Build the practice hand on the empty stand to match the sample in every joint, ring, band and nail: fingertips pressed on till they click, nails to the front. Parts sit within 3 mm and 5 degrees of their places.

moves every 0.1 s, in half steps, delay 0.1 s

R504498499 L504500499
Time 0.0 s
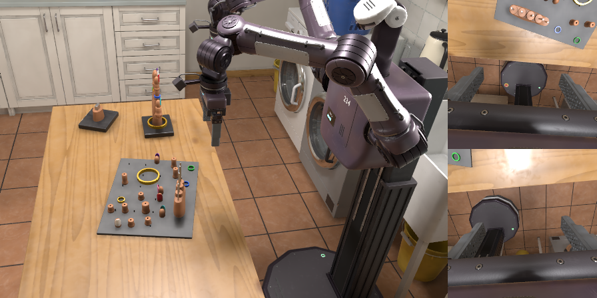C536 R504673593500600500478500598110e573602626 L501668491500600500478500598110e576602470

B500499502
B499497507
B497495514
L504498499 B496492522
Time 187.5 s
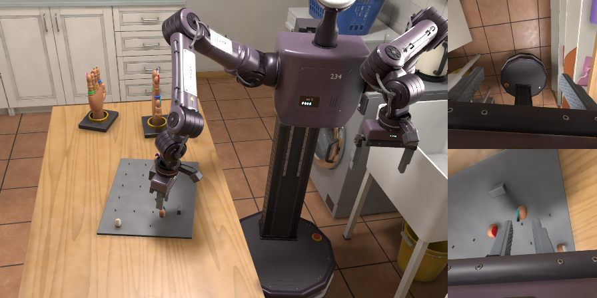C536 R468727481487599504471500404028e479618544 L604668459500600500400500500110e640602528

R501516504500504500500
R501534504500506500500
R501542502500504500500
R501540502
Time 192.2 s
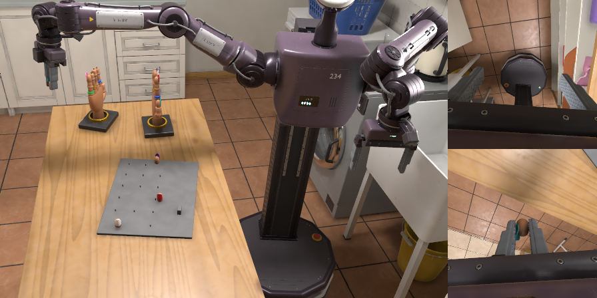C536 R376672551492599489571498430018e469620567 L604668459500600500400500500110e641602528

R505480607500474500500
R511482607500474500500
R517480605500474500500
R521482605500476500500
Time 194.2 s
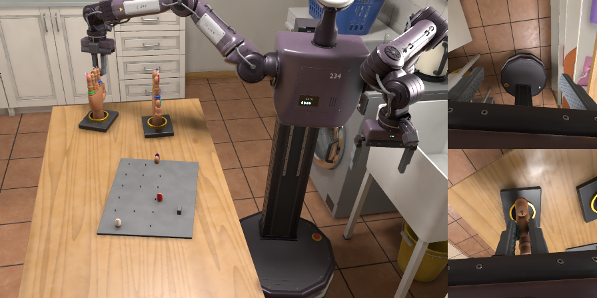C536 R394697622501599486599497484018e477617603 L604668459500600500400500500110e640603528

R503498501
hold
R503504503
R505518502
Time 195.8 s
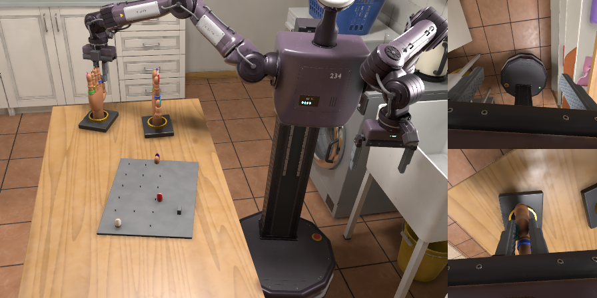C536 R395704623500599486599498484018e476619604 L604668459500600500400500500110e640603528

R502528495499500498500
R502528493
hold
R501520491
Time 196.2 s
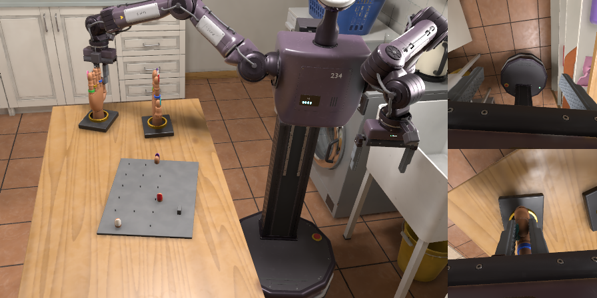C536 R395706623500599487599498484018e475620604 L604668459500600500400500500110e640603528

hold
R501518491
R501516491
R502508493
R502500495
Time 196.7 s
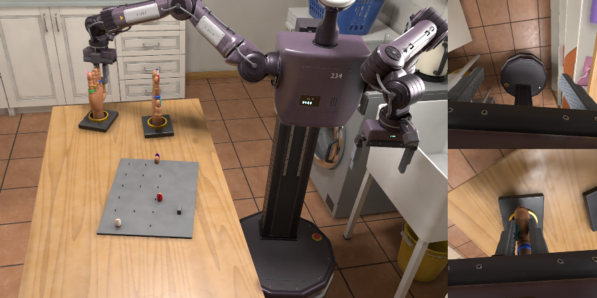C536 R395707623501599487599497484018e475621604 L604669459500600500400500500110e640603528

R503494497
R504494499
R504494500
hold
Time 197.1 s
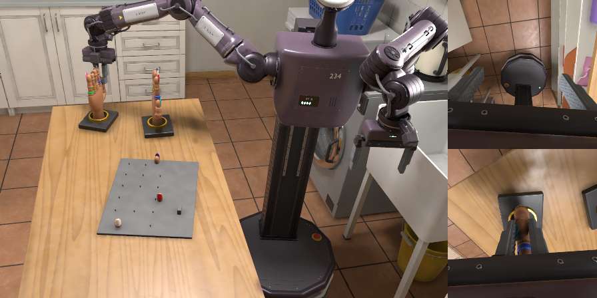C536 R395706622501599487599497484018e475620604 L604669459500600500400500500110e640603528

hold
hold
R501494504
R501492504
R503492503
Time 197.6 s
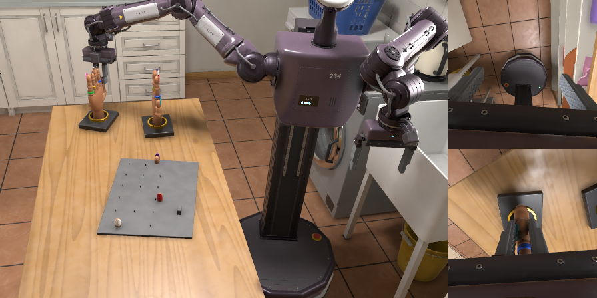C536 R395706622501599486599497484018e475620604 L604668459500600500400500500110e640603528

hold
hold
R502500506
R502506506500500500511
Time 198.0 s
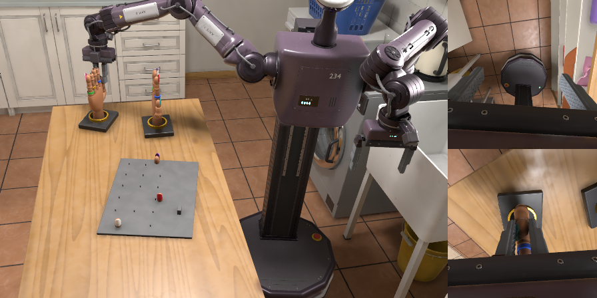C536 R395705622501599486599497484018e476619604 L604668459500600500400500500110e640603528

R503506503
R503502501
hold
hold
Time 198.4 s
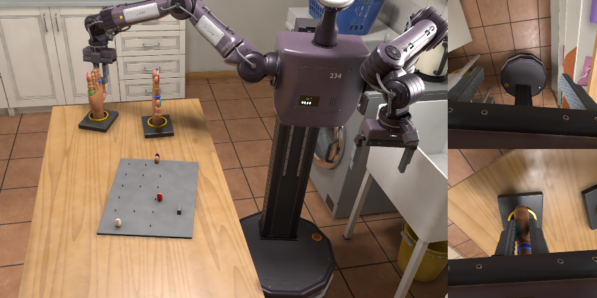C536 R395706622501599486599497484026e475620604 L604668459500600500400500500110e640603528

hold
R503494503
R503472503
R503446501
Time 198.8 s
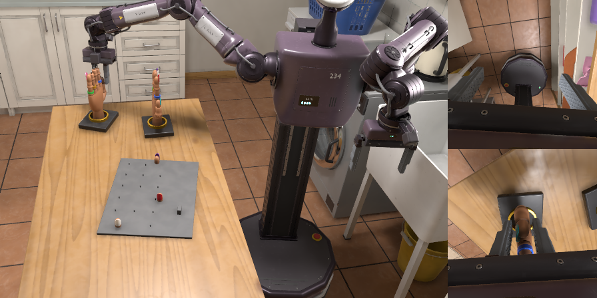C536 R395706622501599486599497484029e475620604 L604668459500600500400500500110e640603528

R503418501
R502400499
R502390493500502500500
R500394478500504500500
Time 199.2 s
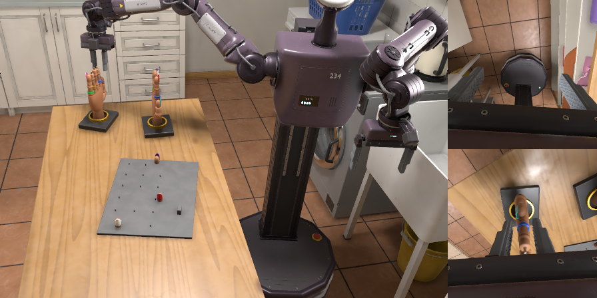C536 R395690622501599486599497484029e478615602 L604668459500600500400500500110e640603528

R499412451500508500500
R496436427500510500500
R497470407502512499500
R499500396502514499500
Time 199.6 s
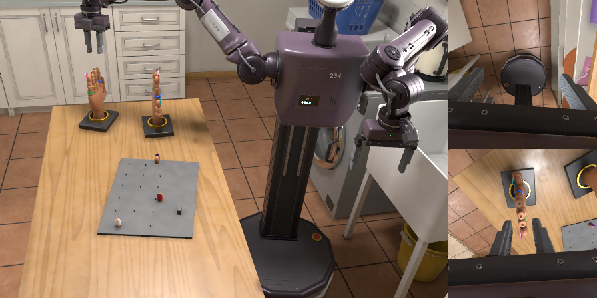C536 R394670612500599487598497479029e481609596 L604668459500600500400500500110e640603528

R502520394500514500500
R506528397500514500500
R509532400503516501500
R511532400503518501500
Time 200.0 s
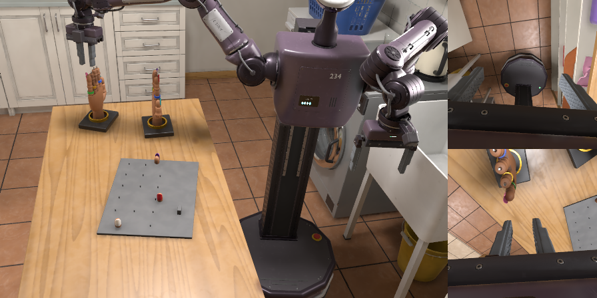C536 R394674588499599488595497468029e483604588 L604669459500600500400500500110e640603528

R515530398502518499500
R517532397502518499500
R521534398502520499500
R524532401502522499500e488510475
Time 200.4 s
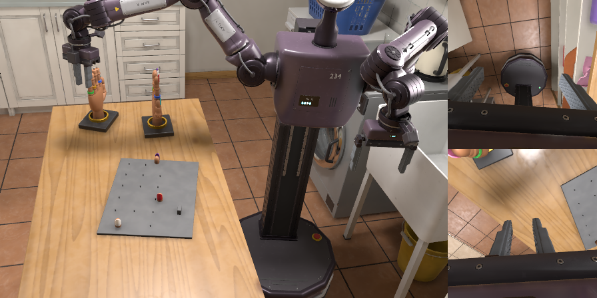C536 R396681565498600491589498455029e483603581 L604668459500600500400500500110e640603528

R525532403502522499500
R528534404502522499500
R532536404502522499500
R535536405502524499500
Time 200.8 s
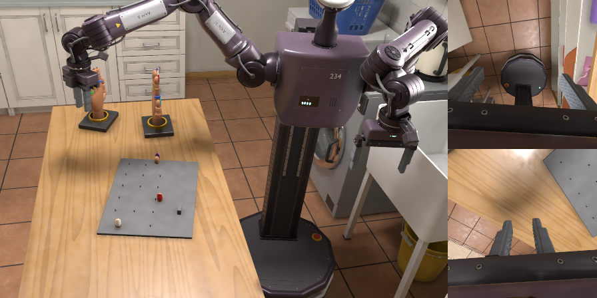C536 R401689542497600494580498441029e481605575 L604668459500600500400500500110e640603528

R537538407502524499500
R539536406502522499500
R542538407501520497500
R543538411501520497500
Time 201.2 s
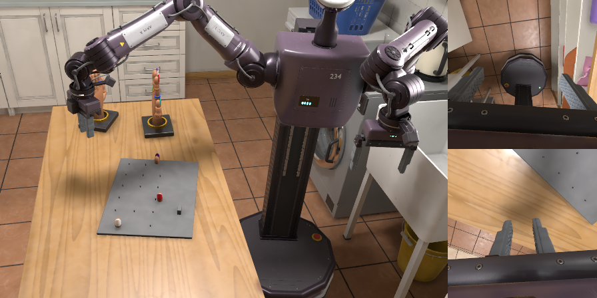C536 R408698520497600496568499427029e478609566 L604668459500600500400500500110e640603528

R547540411502520499500
R550538412500520500500
R553540414500518500500
R553540415502516499500
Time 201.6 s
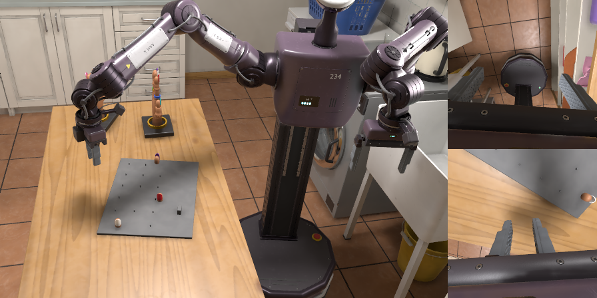C536 R418707500498600498556500417029e477614555 L604668459500600500400500500110e641602528

R554540417501516497500
R557542420499514498500
R556544427499512498500
R549544438500512500500
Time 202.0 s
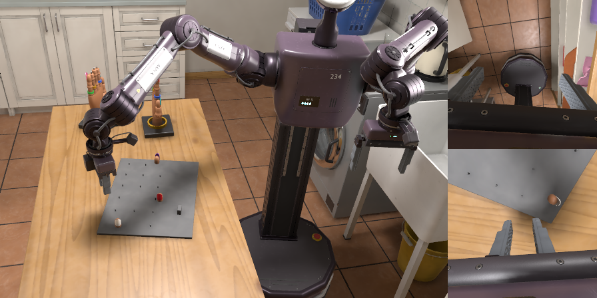C536 R430717480499600500546500411029e478621542 L604668459500600500400500500110e641602528

R536540459500512500500
R522532479499510498500
R510516494497506499500
hold
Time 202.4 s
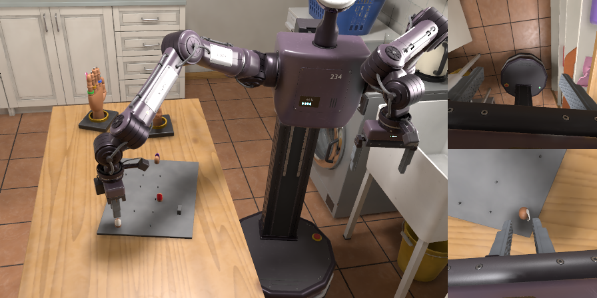C536 R437726470500600501538501407029e479628533 L604668459500600500400500500110e641602528

hold
hold
R501516504501502502500
R501536504501504502500
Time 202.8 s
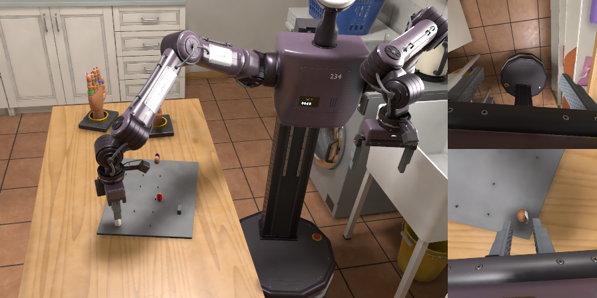C536 R438727470500600500537500407029e479628534 L604668459500600500400500500110e641602528

R503542503
R501538504
R501526504
R503512503
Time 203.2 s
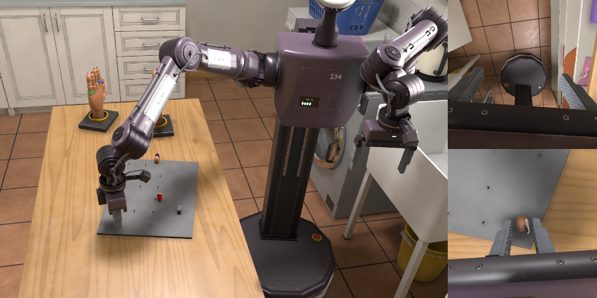C536 R438736470500600500535500406029e477633532 L604668459500600500400500500110e641602528

R503502503
hold
R501496504500500500471
hold
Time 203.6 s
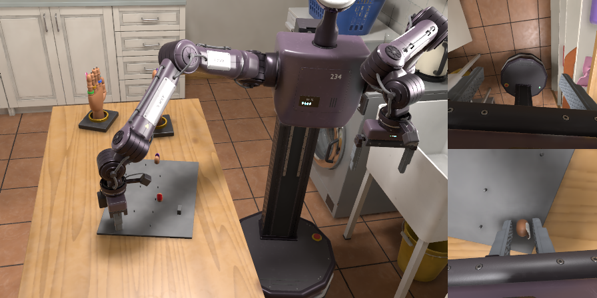C536 R438738470500600500535500406029e477634532 L604668459500600500400500500110e641602528

R501498502
R503498501
hold
hold
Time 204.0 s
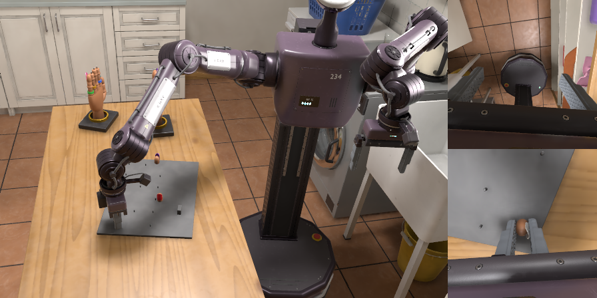C536 R438738470500600500535500406018e477634532 L604668459500600500400500500110e641602528

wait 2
R498476507500506500500
R491452516500514500500
R476440539500520500500
R460438564500524500500
